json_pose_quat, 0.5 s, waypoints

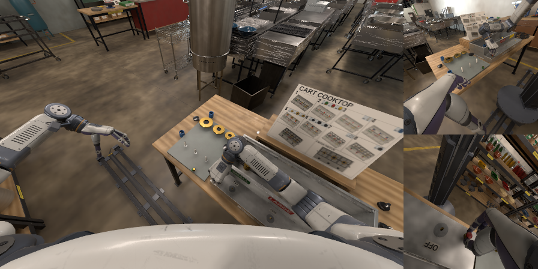R 350 -85 866, 0 0 -100, -72 70 0, 4, tips 15 32 124, 16 58 125, 6 44 71, -10 40 63, -21 39 56. L 442 391 1012, -44 -23 -87, -47 88 0, 96, tips 15 12 123, 21 -106 124, 4 -106 125, -13 -107 122, -28 -104 102. Base. Head 0 52. Camera 125 0 1524, 62 0 -79, 0 -100 0
{"right": {"position": [0.350, -0.085, 0.866], "rotation": [0.000, -0.390, 0.921, -0.002], "gripper": 0.004, "thumb": [0.015, 0.032, 0.124], "index": [0.016, 0.058, 0.125], "middle": [0.006, 0.044, 0.071], "ring": [-0.010, 0.040, 0.063], "little": [-0.021, 0.039, 0.056]}, "left": {"position": [0.442, 0.391, 1.012], "rotation": [0.249, 0.235, -0.937, 0.062], "gripper": 0.096, "thumb": [0.015, 0.012, 0.123], "index": [0.021, -0.106, 0.124], "middle": [0.004, -0.106, 0.125], "ring": [-0.013, -0.107, 0.122], "little": [-0.028, -0.104, 0.102]}, "base": [0.000, 0.000, 0.000], "head": [-0.001, 0.907]}

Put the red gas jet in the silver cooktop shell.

{"right": {"position": [0.350, -0.115, 0.916], "rotation": [-0.003, -0.396, 0.918, -0.001], "gripper": 0.000, "thumb": [0.017, 0.048, 0.118], "index": [0.018, 0.042, 0.120], "middle": [0.006, 0.044, 0.066], "ring": [-0.010, 0.042, 0.057], "little": [-0.021, 0.040, 0.053]}, "left": {"position": [0.442, 0.390, 1.011]}, "head": [-0.009, 0.906]}
